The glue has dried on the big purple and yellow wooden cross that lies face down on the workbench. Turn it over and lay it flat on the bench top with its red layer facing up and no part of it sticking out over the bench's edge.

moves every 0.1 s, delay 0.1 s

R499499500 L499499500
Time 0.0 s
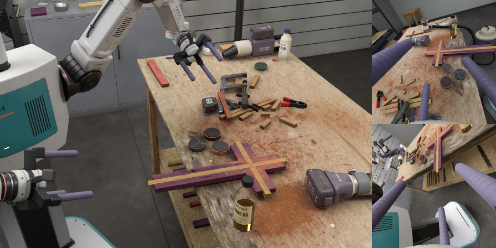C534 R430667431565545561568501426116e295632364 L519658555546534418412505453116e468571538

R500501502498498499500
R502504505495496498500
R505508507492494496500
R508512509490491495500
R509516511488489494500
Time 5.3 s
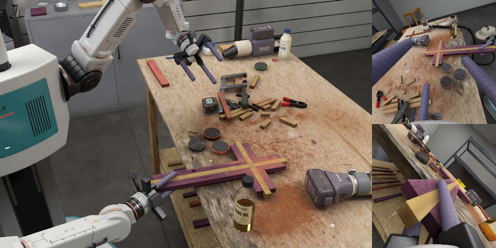C534 R489713484567500574500400500029e375678378 L519658555546534418412505453116e468571537

R499498500
hold
hold
R499497500
hold
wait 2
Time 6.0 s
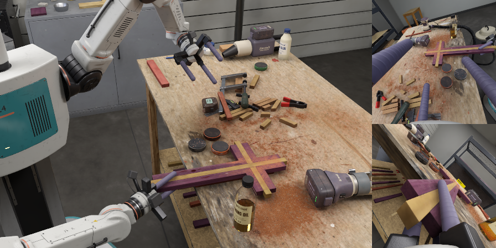C534 R489713484567500574500400500028e376677378 L520658555546534418412505453116e468571537

R499487501502501503500
R500475500503501508500
R502462499505501512500e505471492
R505453499507501514500
R508449501509502515500
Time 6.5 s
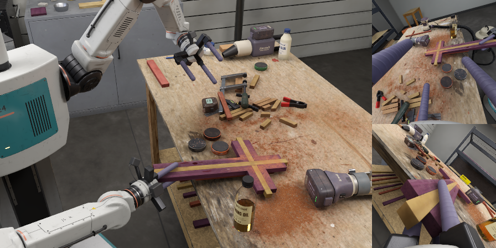C534 R491699484567509574519402494028e377665375 L520658555546534418412505453116e468571537

R511450502509503515500
R514453503509504514500
R517453503509505514500
R520454504509506514500e512495508
R522456503510506514500e515493511
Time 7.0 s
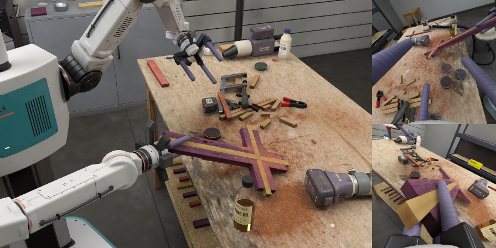C534 R499676485568519571546413480028e381652375 L519658555546534418412505452116e468571537

R524458503510507513500e518489514
R525460504510507513500e520484516
R526463504510508513500e519483517
R525466505510509512500
R525469505511509511500
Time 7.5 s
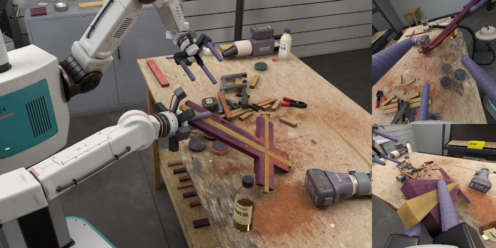C534 R513655487571528565564435459028e391642383 L520658555546534418412505452116e467571537

R524472504512509511500
R523474504512510510500
R522477505512510509500
R520480504512511508500
R518483504513511508500
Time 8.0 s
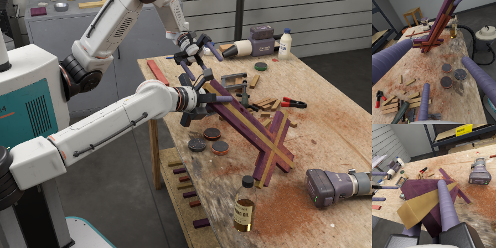C534 R529642489577535553563462433028e401629396 L520658555546534418412505452116e468571537

R516485503513511507500
R514488502513512506500
R512489500513513505500
R510491500513513505500
R507493500513513504500
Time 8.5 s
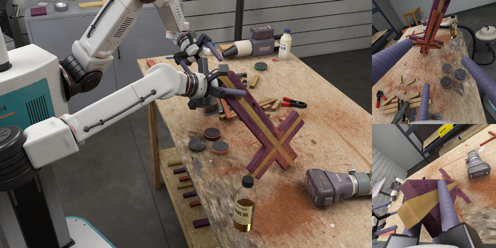C534 R537637489583536542549485414028e405626403 L520658555546534418412505452116e468571537

R505495500513513503500
R503495499512513503500
R501496498513513502500
R498498497513513501500
R496499498514513501500
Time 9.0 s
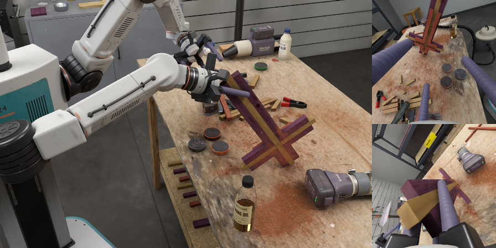C534 R540636487591536523521510403028e408626409 L520658555546534418412505453116e468571537

R494501497515513501500
R491503497515512500500
R489505496516511499500
R487507495516511499500
R485510494516511498500
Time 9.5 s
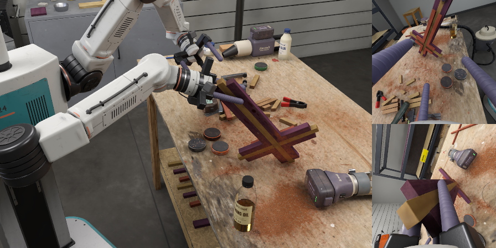C534 R536640484594534507495535406028e409630409 L520658555546534418412505453116e468571537

R483512495516510497500e500525493
R482515496517510497500
R480518496518509496500
R479521496518508495500
R477524497518507495500
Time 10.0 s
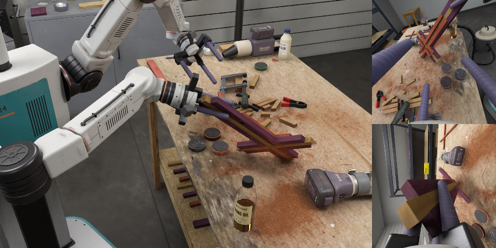C534 R528649481596529495479557421028e409638406 L520658555546534418412505453116e468571537

R476527497518507494500
R475530499518506493500
R475532500518506493500
R475535501518505492500
R476538502517504491500
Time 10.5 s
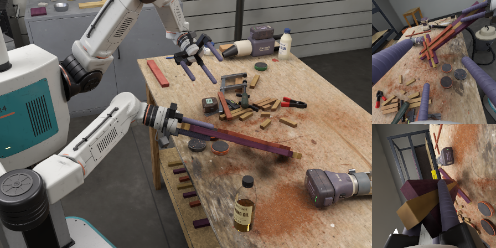C534 R516667479597521486475581447028e406655403 L520658555546534418412505453116e468571537

R478539503517503491500
R478542503518503491500
R480544504518503490500
R483545504517502490500
R486543503515501491500
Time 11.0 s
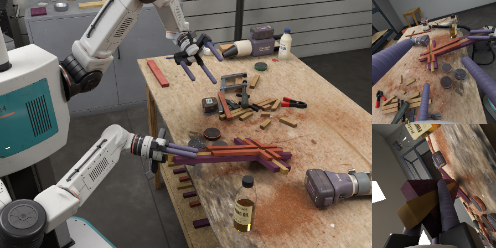C534 R505691480598510480485596477028e400679404 L520658555546534418412505453116e468571537

R489537503513500492500
R492530502510499493500
R495521502507499495500
R497516501506499496500
R498510501504499497500
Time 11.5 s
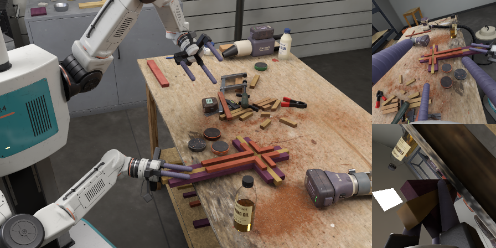C534 R502710481598502479497600496028e392695408 L520658555546534418412505453116e468571537

R498508501503498498540
R498504501502498499540
R498501500501499499540
R498501499500500500531
hold
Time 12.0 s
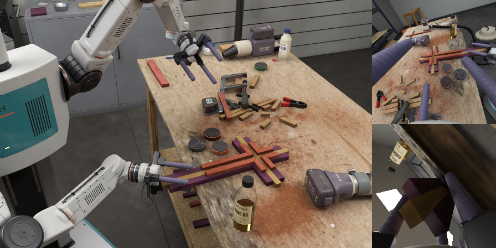C534 R501713481598500480500600500074e391698409 L519658555546534418412505453116e468571537

hold
hold
hold
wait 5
R488499501
R477499504500499501500
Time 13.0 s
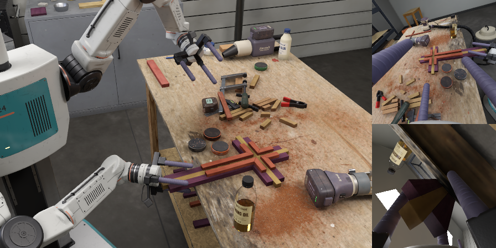C534 R500713481598500481500600500079e390698408 L520658555546534418412505453116e468571537

R468499506501497505500
R465498507501495509500
R471497506502493512500
R480496504502492514500
R487495503501492516500
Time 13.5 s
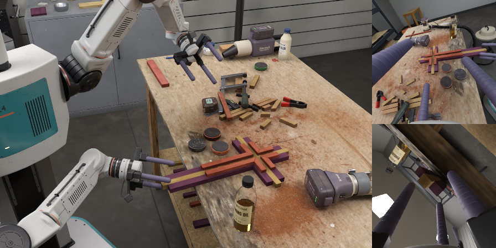C534 R485713484598518491482598502079e386695399 L519658555546534418412505453116e468571537

R490494502500491516500
R492493502500491516500
R493493501500491516500
R495493501499491516500
R496493501499491515500
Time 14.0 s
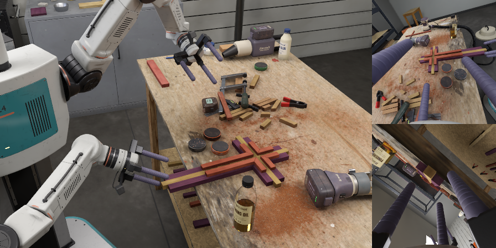C534 R481710485590544505456590497079e386686392 L519658555546534418412505453116e468571537

R497493501498492515500
R498493500498492514500
R499494500498493512500
R500496500499495510500
R501497500499496507500
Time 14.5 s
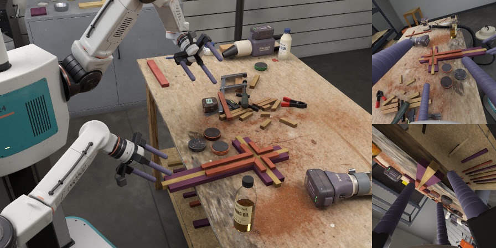C534 R481707485574565515436576486079e389675388 L520658555546534418412505453116e468571537

R501499500499497505500
hold
hold
hold
R504499499
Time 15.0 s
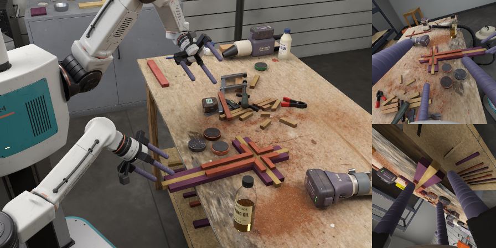C534 R481707485569570517432571484079e391672388 L519658555546534418412505453116e468571537

R511499499
R514499499
R513499498
R514499499
R516499501
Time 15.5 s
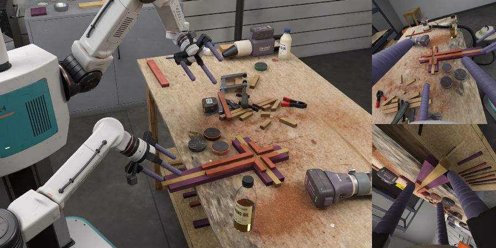C534 R489707484569570517432571484079e393672391 L519658555546534418412505453116e468571537

R523499502
R531499502
R536499503
R537499503
R537499503
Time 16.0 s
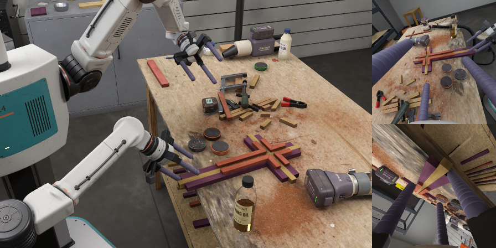C534 R503707485569571517431571483079e398671397 L520658555546534418412505452116e468571537

R535498503
R532498503
R528498503
R521499502
R514499501
